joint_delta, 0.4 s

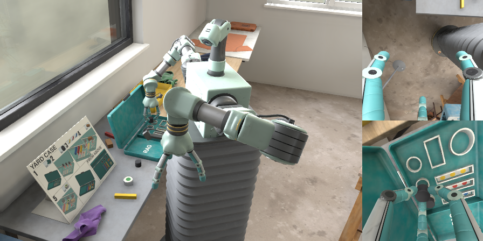R joints 73 103 -120 107 -117 52 78, 176 -581 79, 0 -1 -100, -12 99 -1, 26, tips 0 -20 146, 18 10 146, -19 11 146. L joints 2 111 23 134 -95 112 -78, 269 363 447, 0 0 -100, 0 -100 0, 142, tips 0 82 147, 71 -41 147, -71 -41 147. Torso joints 492. Base. Camera 470 1083 1079, -24 -82 -52, -97 26 4

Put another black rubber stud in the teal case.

R489451446469494425567485t500509497i488493494m513493494 B500500500
